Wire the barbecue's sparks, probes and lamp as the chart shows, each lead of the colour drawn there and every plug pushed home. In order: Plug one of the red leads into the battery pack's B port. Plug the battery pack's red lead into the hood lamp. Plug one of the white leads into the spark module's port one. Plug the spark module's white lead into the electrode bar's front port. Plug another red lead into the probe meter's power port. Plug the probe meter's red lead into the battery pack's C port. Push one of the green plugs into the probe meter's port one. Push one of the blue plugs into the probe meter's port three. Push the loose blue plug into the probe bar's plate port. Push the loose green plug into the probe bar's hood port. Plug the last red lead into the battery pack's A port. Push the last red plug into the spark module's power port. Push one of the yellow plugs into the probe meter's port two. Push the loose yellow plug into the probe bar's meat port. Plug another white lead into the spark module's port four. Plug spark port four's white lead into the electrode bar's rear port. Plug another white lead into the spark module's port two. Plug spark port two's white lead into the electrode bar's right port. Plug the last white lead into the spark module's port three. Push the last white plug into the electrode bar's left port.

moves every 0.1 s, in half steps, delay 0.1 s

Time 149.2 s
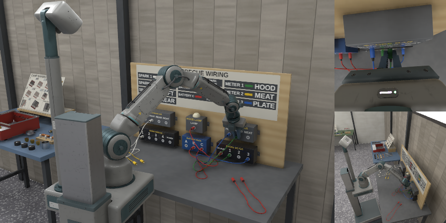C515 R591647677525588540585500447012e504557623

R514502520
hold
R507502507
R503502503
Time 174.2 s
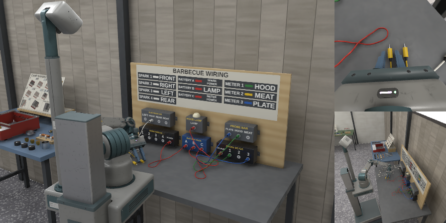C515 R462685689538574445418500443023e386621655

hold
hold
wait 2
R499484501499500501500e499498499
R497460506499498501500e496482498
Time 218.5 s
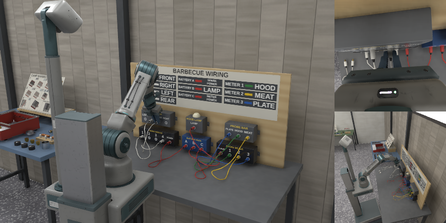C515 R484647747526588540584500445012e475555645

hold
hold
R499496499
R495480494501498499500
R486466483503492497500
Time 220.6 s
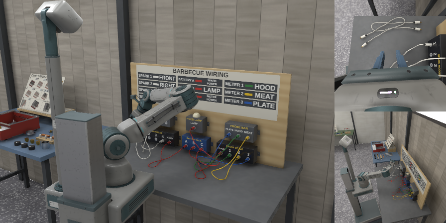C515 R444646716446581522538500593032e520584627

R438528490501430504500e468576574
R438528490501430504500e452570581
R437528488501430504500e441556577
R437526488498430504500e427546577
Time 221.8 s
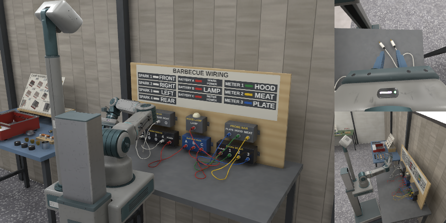C515 R404664708475575438407500537032e469613671

R462540480500458500500e420492509
R479536481500476500500e463502502
R495526486e492502500
R498518489e503502500
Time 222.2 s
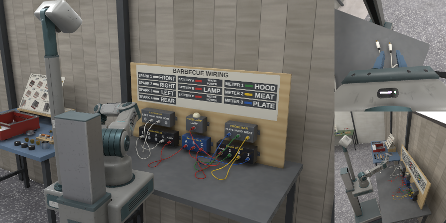C515 R396672704496573432400500505032e450612674

R499512493e506502500
Re506506500
R500502500
R500502500
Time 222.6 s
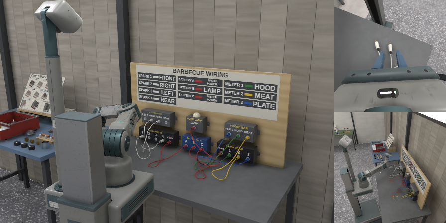C515 R395675702497573432400500505032e451613674

hold
hold
hold
hold
R500512489
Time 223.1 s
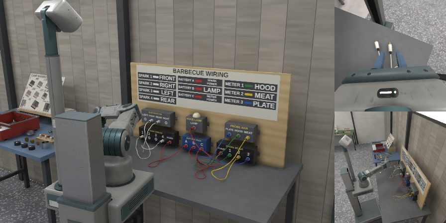C515 R395675702497573432400500505032e451613674

R499526479503498500500
R499538473
R500542470
R499536476
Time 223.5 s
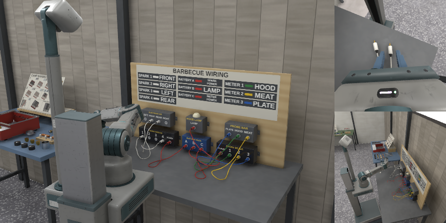C515 R395681698498574433400500504032e454614674

R500524486
R499514493
R499508496
hold
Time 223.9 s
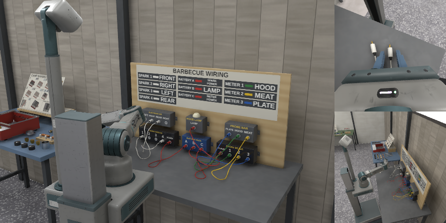C515 R395686695497574433400500504032e456616674

R501500499
hold
hold
R500500500500500500468
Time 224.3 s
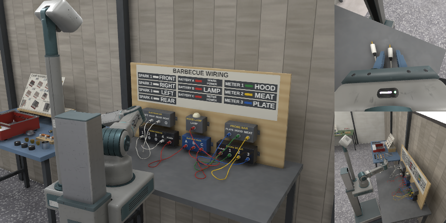C515 R395686695497574433400500504032e456617674

hold
hold
hold
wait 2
R500480506
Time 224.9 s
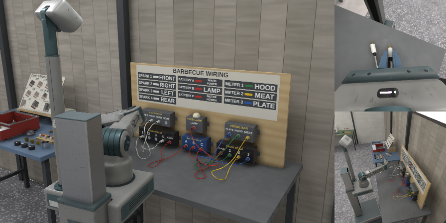C515 R395686695497574433400500504013e456617674

R501456513500504500500
R508428520500518500500
R518412525500536500500
R523410525500552500500
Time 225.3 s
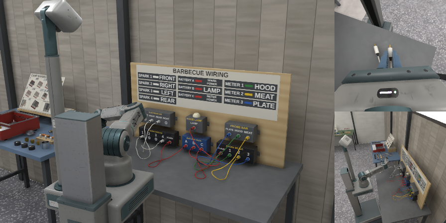C515 R396675698492575434401500513013e458612674

R528420521499564501500e591454472
R528426518499570501500e602458462
R529428519499570501500
R528426518499570501500
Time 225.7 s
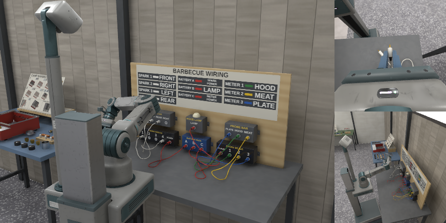C515 R402659703462575445418500557013e476601668

R529432519499570501500
R532438522499570501500
R536446524499570501500
R540456528500568500500
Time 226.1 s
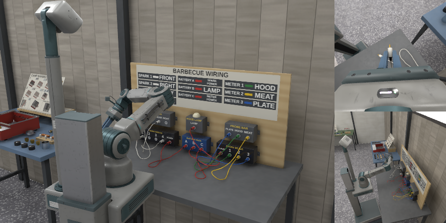C515 R408645707440574471457500590013e494588656

R546464531500568500500e549446432
R551476537499570501500
R557486540499570501500
R561494542500568500500
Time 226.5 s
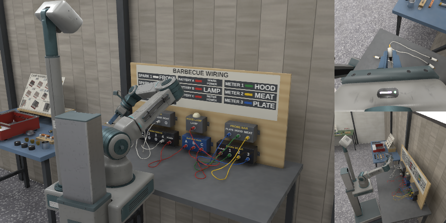C515 R418638715433574505507500600013e504576641

R562500543500568500500
R562506543500570500500
R558512541499570499500
R551524537499570499500
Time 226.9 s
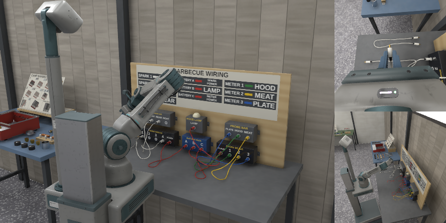C515 R432638724444574537555500583013e504563630

R547534533499570499500
R543542528499568499500
R537546525499564499500
R530552521499562499500
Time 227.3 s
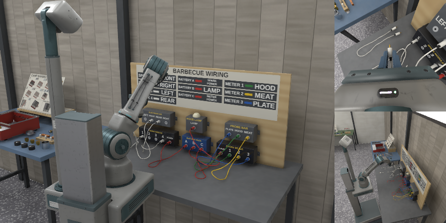C515 R442646730469575559589501547013e487548630

R528554518499560499500
R526556516500558497500e365498549
R526564516500562497500e371518555
R529572516497566497500e362536558
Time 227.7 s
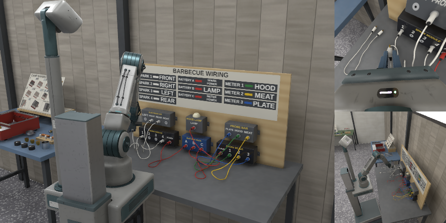C515 R448657734496574567600501505013e460544639

R529574516497568497500
R530572521497566497500
R537564537497554497500
R541550552499540499500
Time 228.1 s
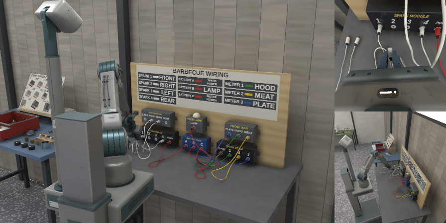C515 R455671739528575560591500458013e431554650

R534530553501520499500
R521514546501506499500
R517508530
R508508520
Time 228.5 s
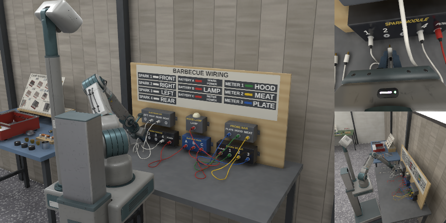C515 R462676749536574556584500446013e411573657

R505504511
R505502506
hold
hold
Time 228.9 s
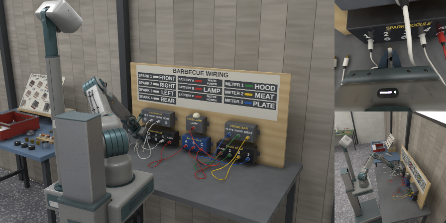C515 R463677752536574556584500446013e410576659

R499500501
hold
hold
hold
R500496506501502499500
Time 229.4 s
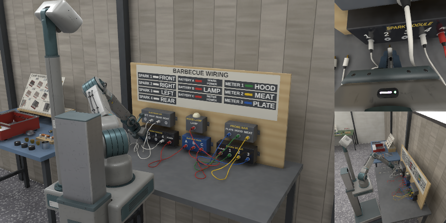C515 R463677752536574556584500446013e410577659

R498492513
R498494513501502499500
R503498509
R508500512503500500500
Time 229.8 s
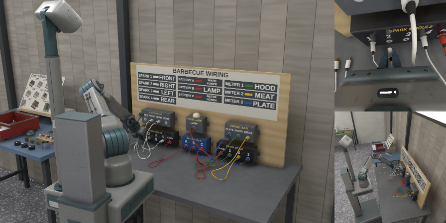C515 R463676754537574556584500445013e406580659

R512500516
R514500517
R511500517
R512500519
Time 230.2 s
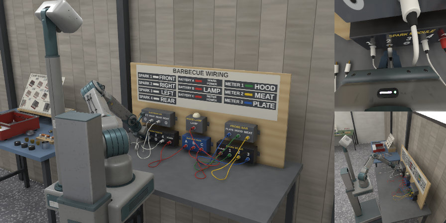C515 R464676756537573557584500445013e408582660

R515500522
R519498529
R523498533
R523498533
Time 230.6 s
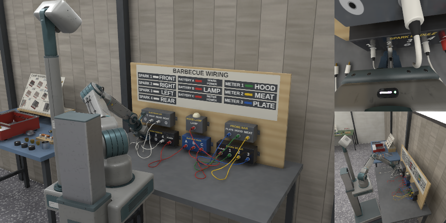C515 R465676758536575555584500445013e407585661

R519498526
R512498516
R508496509
R507496507
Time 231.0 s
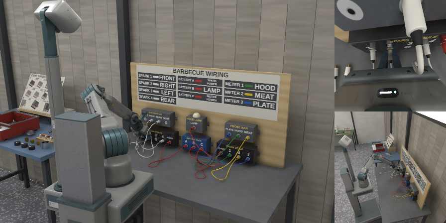C515 R466676759536575556584500446013e408585662

hold
R507496507
hold
R508496509
R512496516
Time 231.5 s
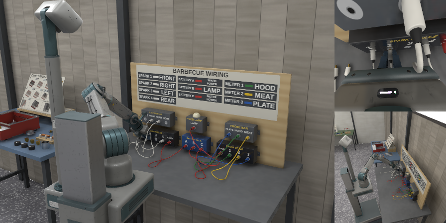C515 R466676759536574556584500446013e409584662

R518494522504500496500
R519494526
R519494529507500496500
R517494527
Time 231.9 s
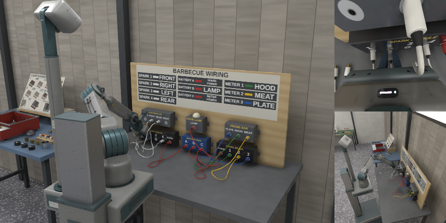C515 R466676759536575556584499446013e408586662

hold
R507496510
R501498501
hold
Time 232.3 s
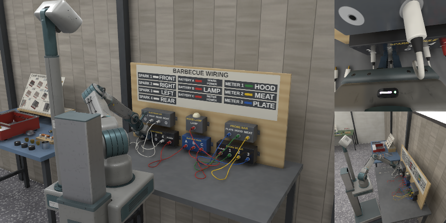C515 R467676760537574557584500446013e409586662

R503496500
hold
hold
R500500500500500500500
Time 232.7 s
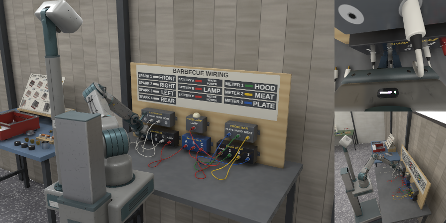C515 R467676760537573558584500446013e410584662

hold
hold
hold
R500500500500500500519
hold
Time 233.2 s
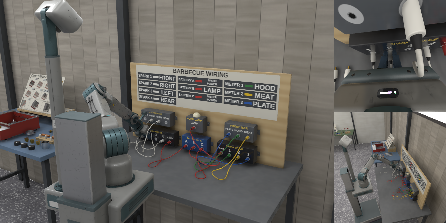C515 R467676760537573558584500446013e409585662

hold
hold
R497494494
R491478484501502499500
R484462471501508499500
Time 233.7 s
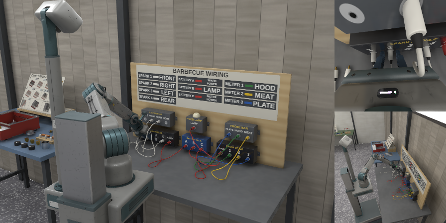C515 R466675760537573558584500446032e409584662

R475450455499524501500e407514456
R465444445494540503500e376554447
R458440443493556504500
R457442442494566505500
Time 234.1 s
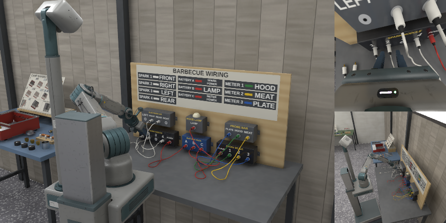C515 R461666751545574550574500433032e393586654

R457444442496570504500
R458444441496572504500
R457444442496572504500e492528500
R457446442496570507500e504514507
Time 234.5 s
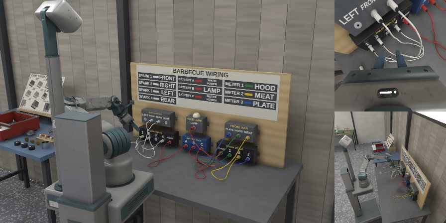C515 R451653739560577522534501406032e379599647

R452454440497570508500
R450464440498570507500
R447478443498570507500
R442492444500570508500
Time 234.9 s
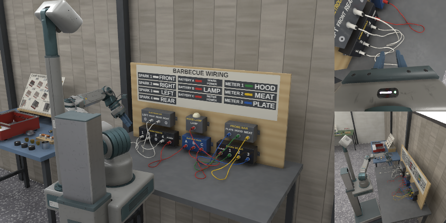C515 R441643726559581491484501401032e380600648

R437508444501570507500
R432520443501570507500
R430526445503570506500e501484499
R430528445503570506500e502460490
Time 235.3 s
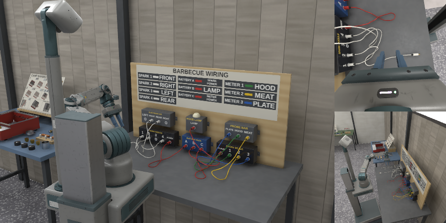C515 R428644714543584467439500421032e381599649

R428528444504570504500e502444484
R431530444504566504500e495450477
R439536447506558503500e484472474
R453542456504548502500e477496475
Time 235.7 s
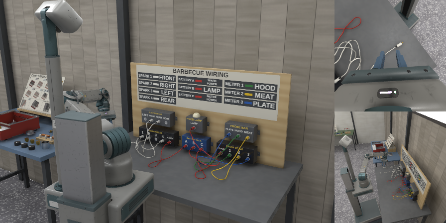C515 R413651703520587454408500461032e381590645

R473540468501530501500
R489534480501514501500
R498524489
R499516493
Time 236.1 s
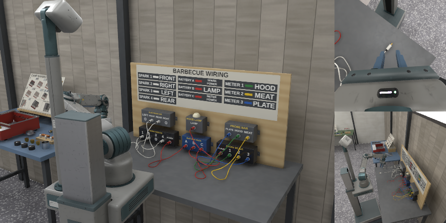C515 R407659696507588453401500484032e377590641

R502510496500500500500
R501506499
hold
hold
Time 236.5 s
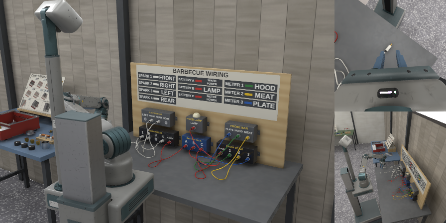C515 R407662695507588453401499484032e376591641

hold
R503500500500480500500
R504502499500456500500
R503502500500436500500e474502469
